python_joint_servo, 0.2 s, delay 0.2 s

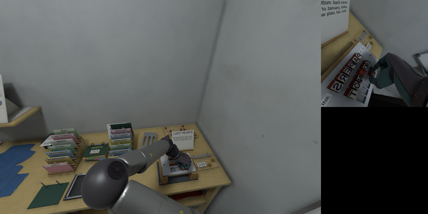R joints -70 54 -70 120 17 50 76, 385 -20 104, -18 -1 -98, 6 -100 0, 9, tips 15 30 124, 16 62 125, 7 45 63, -10 42 56, -22 42 51. Torso joints 658. Base. Camera 31 149 785, 84 -6 -54, -7 -100 0
arm.servo_j([-1.214, 0.944, -1.217, 2.089, 0.303, 0.864, 1.330])
arm.gripper.move(0.009)
arm.move_thumb(0.015, 0.030, 0.124)
arm.move_index(0.016, 0.062, 0.125)
arm.move_middle(0.007, 0.045, 0.063)
arm.move_ring(-0.010, 0.042, 0.056)
arm.move_little(-0.022, 0.042, 0.051)
torso.move(0.658)
base.move(0.000, 0.000, 0.000)

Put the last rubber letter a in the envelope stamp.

arm.servo_j([-1.244, 0.903, -1.280, 2.074, 0.260, 0.919, 1.319])
arm.gripper.move(0.010)
arm.move_thumb(0.015, 0.029, 0.125)
arm.move_index(0.015, 0.064, 0.125)
arm.move_middle(0.007, 0.044, 0.069)
arm.move_ring(-0.010, 0.040, 0.065)
arm.move_little(-0.021, 0.040, 0.057)
